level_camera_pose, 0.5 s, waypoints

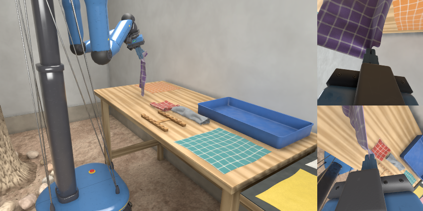R -106 178 1441, 30 93 21, 95 -29 -8, 2. L -104 181 1659, 76 62 -18, 12 14 98, 3. Base. Camera 478, 0 32 95, 100 -1 0
R474545610530593521595471492002 L474545665576562482512514598003 B500500500

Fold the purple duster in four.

R474545610530593521595471492000 L474545665576563483511513599000
